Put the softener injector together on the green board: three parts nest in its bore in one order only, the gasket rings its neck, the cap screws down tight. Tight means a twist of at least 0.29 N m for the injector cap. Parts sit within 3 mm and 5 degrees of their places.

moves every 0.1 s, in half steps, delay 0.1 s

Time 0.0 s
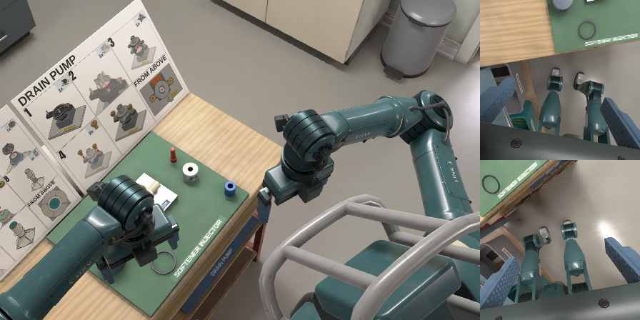C557 R538721370500600500585500553110e598697403 L473725344500600501585500553110e431677282

hold
B501499505
B505498518
B509495535
B513493549
B516492560
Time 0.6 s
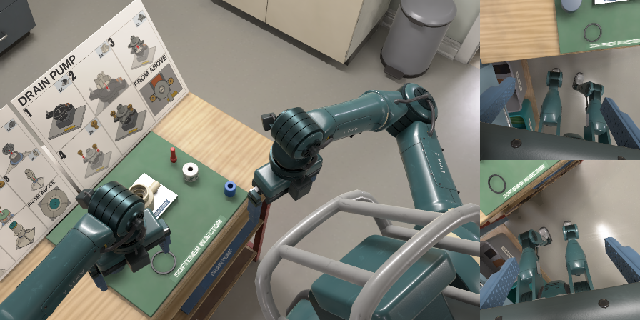C557 R532721371500600500581500559110e592697407 L469725341500600501581500559110e431677278

B518491567
B518491569
B517492564
B514493553
B511495540
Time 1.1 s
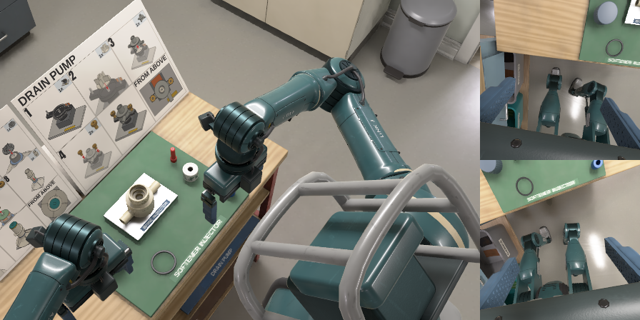C557 R510721372500600500564500577110e561697421 L456725328499600501565500576110e434677258

B506497524
hold
hold
hold
hold
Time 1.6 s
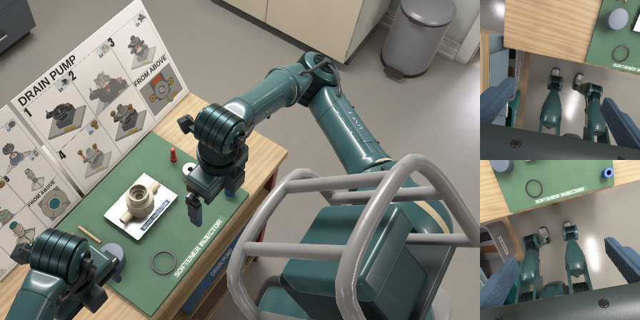C557 R505721371500600500559500580110e549697425 L454725324499600501560500580110e437677251

hold
R493518521500502500460e521492507 L489500485
R484538541500502500460e543486517 L478500470
R475554560500504500460e550484516 L467500457
R470566573500504500460e550498516 L463500450
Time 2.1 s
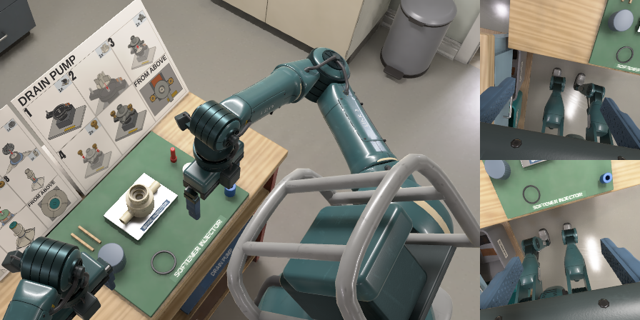C557 R502726377500600500560500580096e554695426 L450725320499600501560500580110e437678247

R468572581500504502460e540518512 L466500455498500500500
R470572581500502502460 L475500467
R470572583500504500460 L488500483
R468572581
R468572581502504500500
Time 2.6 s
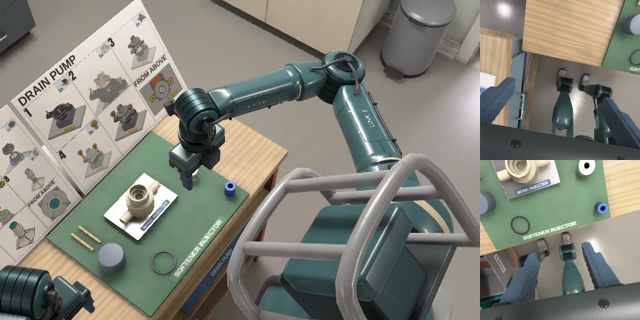C557 R494746399501600499563500578051e563700429 L444725311500600500560500580110e439681237

R468572581
R469572579500504502500
R467574578
R466572580501504502500
R466572580
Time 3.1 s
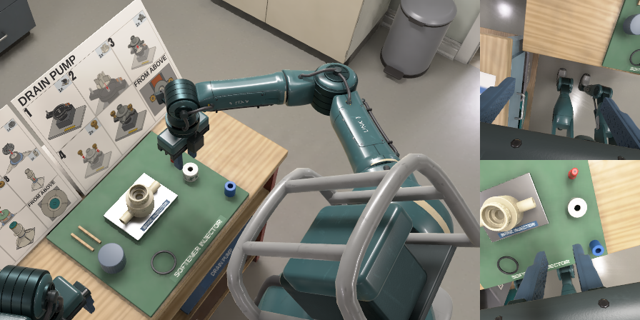C557 R486765420501600499565500576033e562707428 L444725311500600500560500580110e439681237

R469572579500504500500
R468568575
R473556561501504502500 L500500500500500498500
R479542544
R488522524
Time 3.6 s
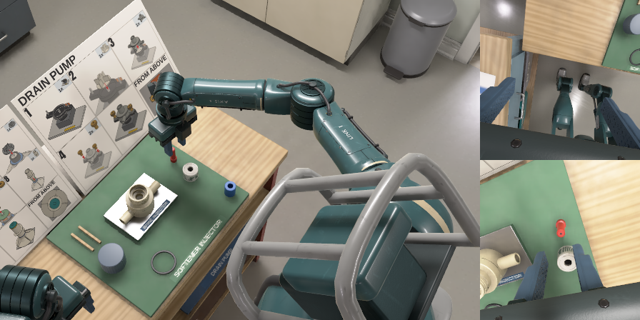C557 R479783440501600500568500574033e552714424 L444725311500600500560500580110e439681237

hold
R498500500
hold
R498504500
R498520501
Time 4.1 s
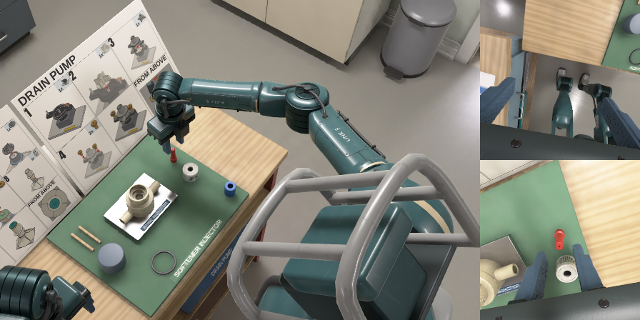C557 R477784442500600500568500574033e549715422 L444725311500600500560500580110e439681237

R495536505
R495536505
R498528501500500500475
R500516500500498500500
R500506500500496500500 L500500500
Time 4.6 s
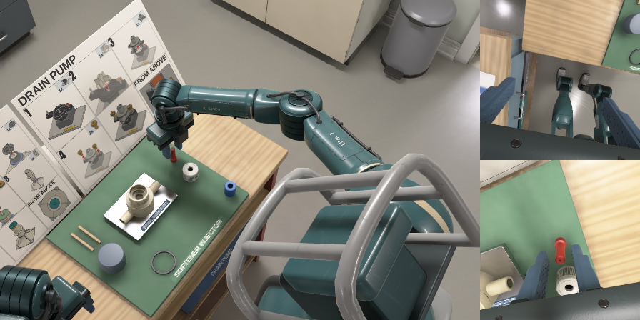C557 R477792442500600500567500574025e547718420 L444725311500600500560500580110e439681237

hold
R500498500500498500500
hold
hold
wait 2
R494476490
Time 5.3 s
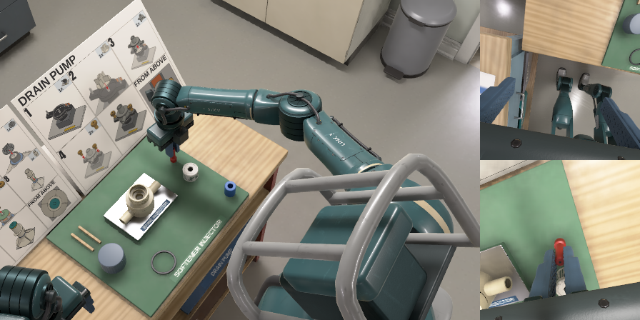C557 R477792442500600500566500575011e547719420 L444725311500600500560500580110e439681237

R488450474500502500500
R475434451
R465430432
R458434420
R455440413498502500500
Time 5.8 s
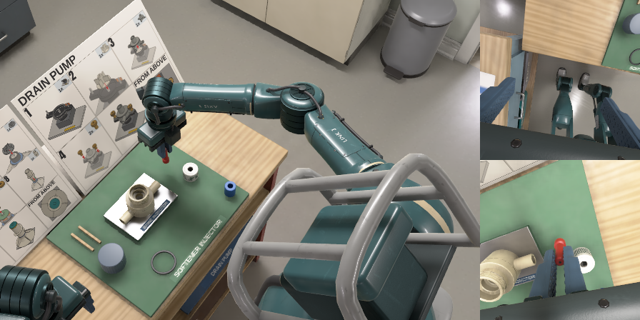C557 R472780433500600500567500574011e546714421 L444725311500600500560500580110e439681237

R454448411
R455460413
R463488431500502500500
R474512453
R489514477
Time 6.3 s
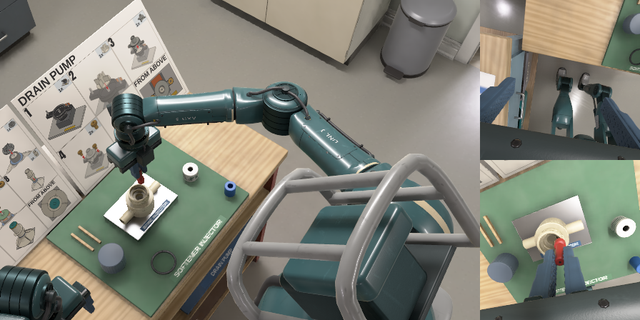C557 R460768411500600500568500573011e536709416 L444725311500600500560500580110e439681237

hold
hold
R500502502
hold
R500502500
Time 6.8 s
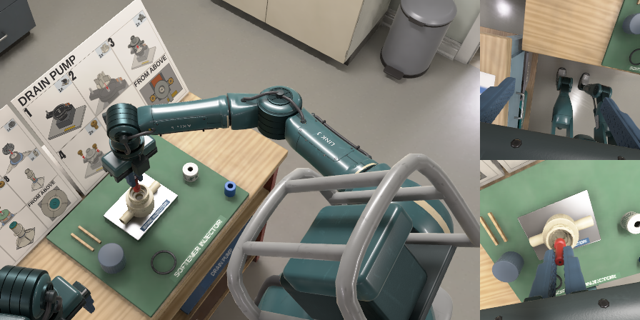C557 R459770408500600500568500573011e534710415 L444725311500600500560500580110e439681237

R502514499
R502528499
R502534500
R500530500
R500526500
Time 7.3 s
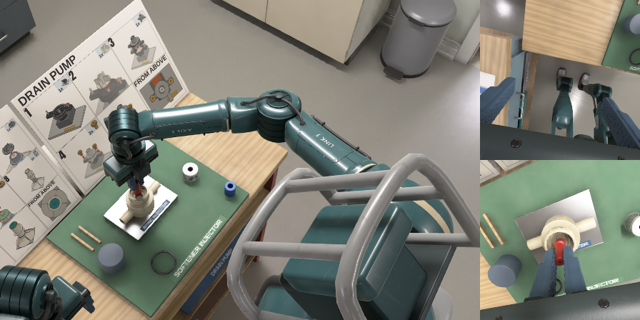C557 R459775408500600500568500573011e534713414 L444725311500600500560500580110e439681237

R500524500
R500520500
R500522500
R500520502
hold
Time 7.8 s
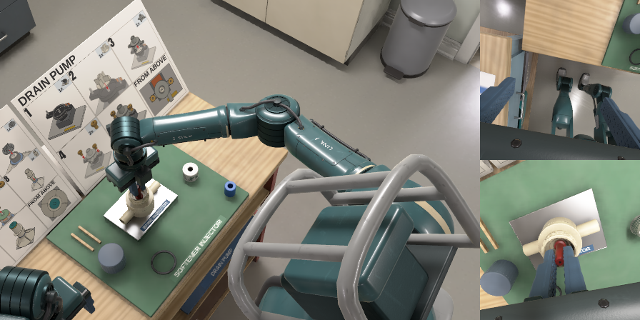C557 R459781407500600500568500573011e534715414 L444725311500600500560500580110e439681237

hold
R500500502500500500508
hold
hold
hold
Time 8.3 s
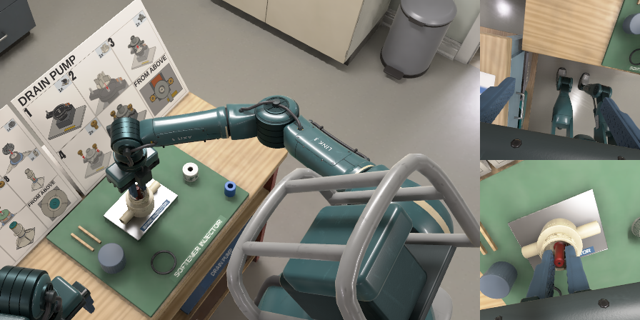C557 R459781408500600500568500573019e534716413 L444725311500600500560500580110e439681237

R499482498500500500531
R499454498
R518438502
R551442510
R582466518
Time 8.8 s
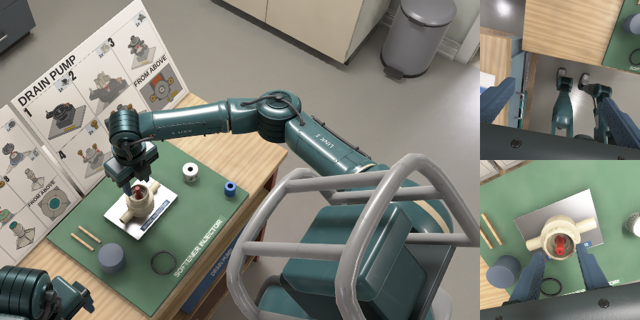C557 R460773407500600500568500573046e536712416 L444725311500600500560500580110e439681237

R598494521
R604516521500500498500
R604528521
R606536521
R602540522
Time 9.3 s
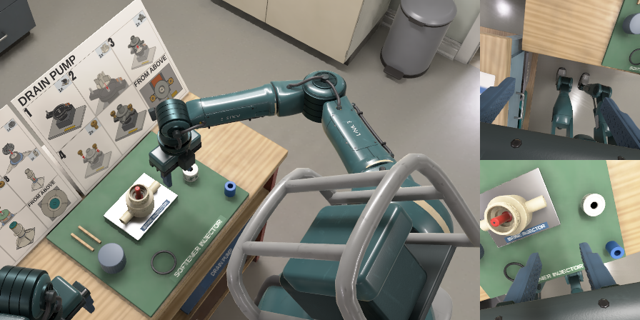C557 R485772413500600500568500573050e560711427 L444725311500600500560500580110e439681237

R600546522
R594552520
R575552514
R551552510
R525538506
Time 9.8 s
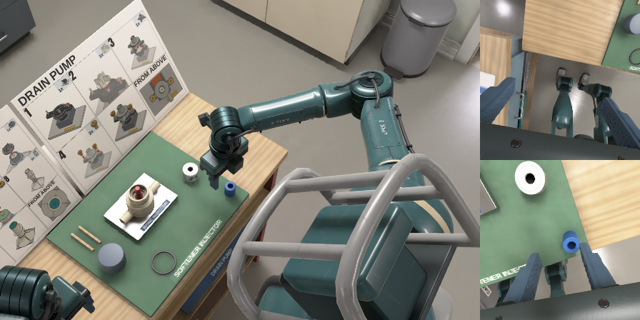C557 R510784418500600500568500573050e584713429 L444725311500600500560500580110e439681237

R510518502
hold
hold
hold
R498516501
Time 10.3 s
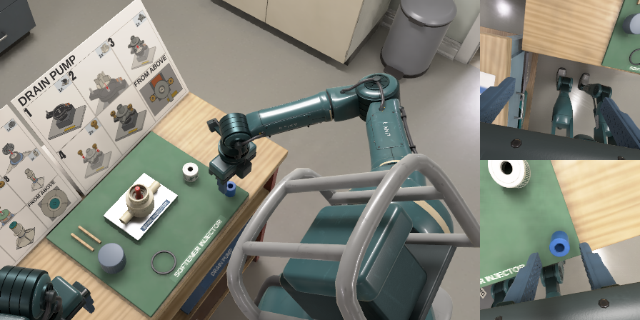C557 R514789419500600500568500573050e586714428 L444725311500600500560500580110e439681237

R498530501
R498530501
R498522501502500500474
R500512500502498500500
R502504499500496500500
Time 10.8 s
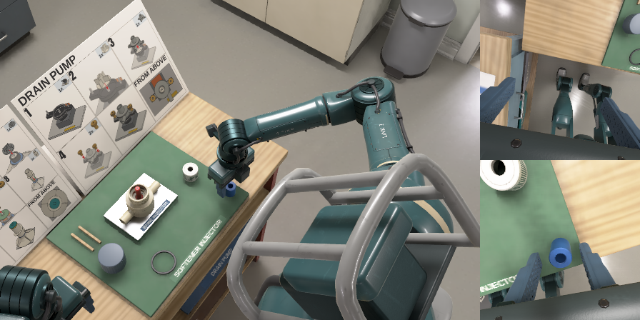C557 R513796419500600500568500573045e585716428 L444725311500600500560500580110e439681237

R500500500500496500500
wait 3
R500500500500500500495
hold
hold
R494478499
R482456496
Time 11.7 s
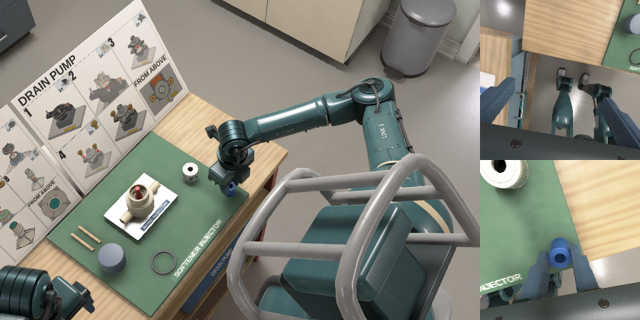C557 R513796419500600500566500575027e585716428 L444725311500600500560500580110e439681237

R457444490
R433442486e441486504
R418446482500502500500e426488501
R414452481e421492495
R410456480e414492490
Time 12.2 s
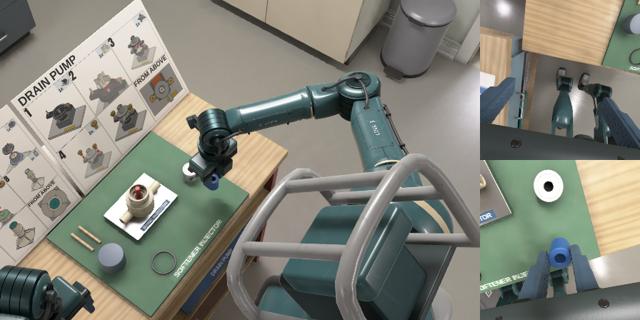C557 R500782416500600500567500574027e574713429 L444725311500600500560500580110e439681237

R410462480
R408464480
R408468480500502502500
R408472480
R410478480
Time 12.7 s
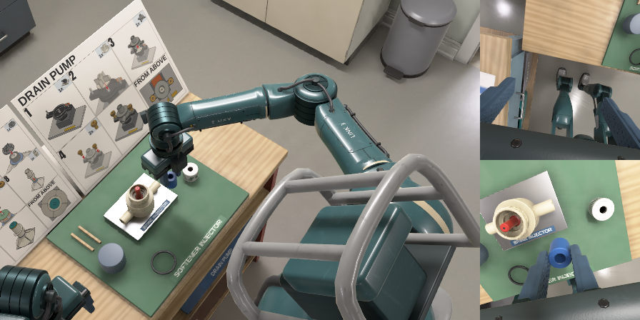C557 R476772411500600500568500574027e550711424 L444725311500600500560500580110e439681237

R428488485500500500500
R449498490
R474504496
R492502500
R500500500
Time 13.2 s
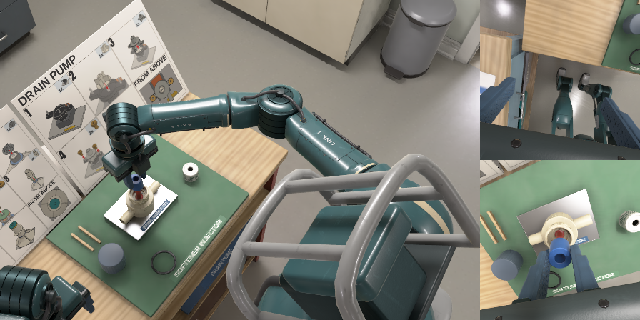C557 R459769407500600500568500573027e534710415 L444725311500600500560500580110e439681237

hold
R500502500
R500508500
R502514500
R502518500500502500500
R500522500
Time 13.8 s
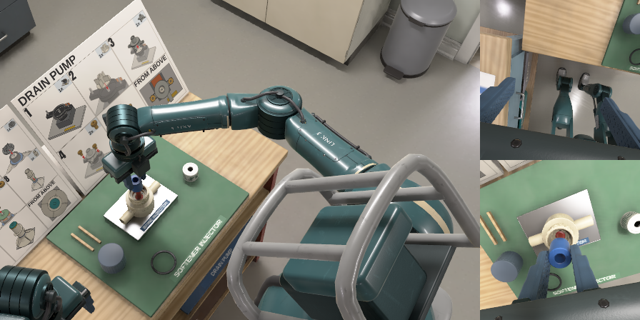C557 R459771407500600500568500574027e534710415 L444725311500600500560500580110e439681237

R500530500
R500532500
R500530502
R500526500
R500520500
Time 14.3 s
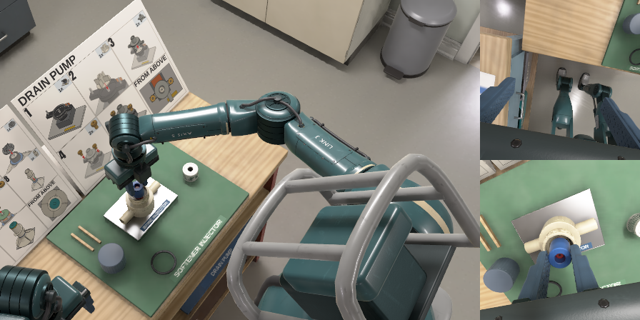C557 R459778407500600500568500573027e534714414 L444725311500600500560500580110e439681237

R500516502
hold
hold
R500502502
hold
R500502502500500500515
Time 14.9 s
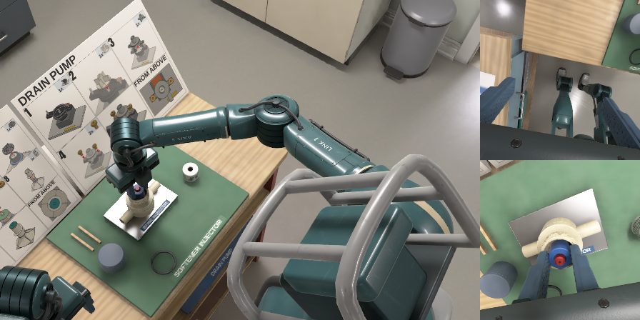C557 R459781407500600500568500573027e534715413 L444725311500600500560500580110e439681237

R500502502500500500507
hold
hold
R500496498500500500527
R500474498
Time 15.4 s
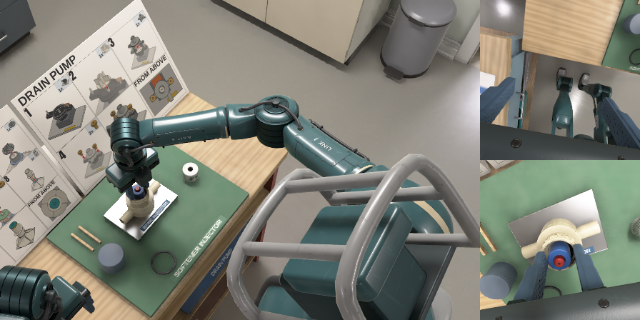C557 R459781408500600500568500573034e534715413 L444725311500600500560500580110e439681237

R507454504
R531460524
R559478547
R574494559500500500500
R576506559
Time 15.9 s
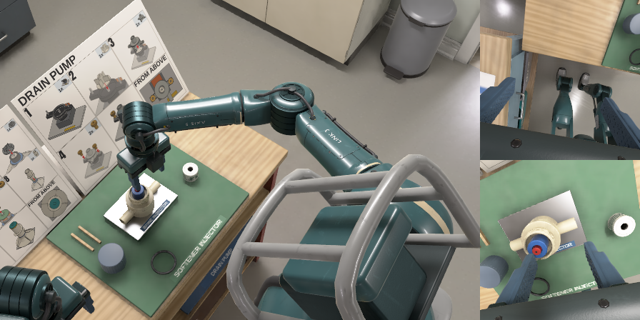C557 R468774414500600500569500573061e541712419 L444725311500600500560500580110e439681237

R573520555
R569530554
R563546548
R550560539
R531558524
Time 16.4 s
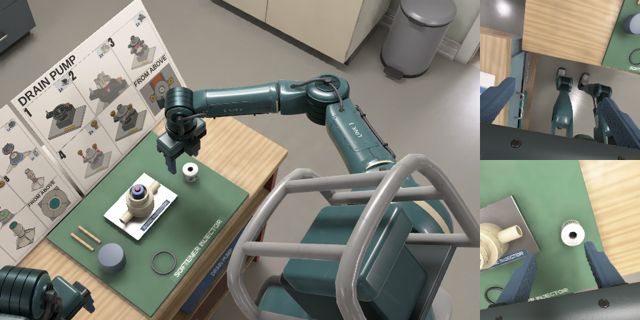C557 R486782428500600500568500573061e560713426 L444725311500600500560500580110e439681237

R514546512
R503526503
hold
hold
hold
R497520503
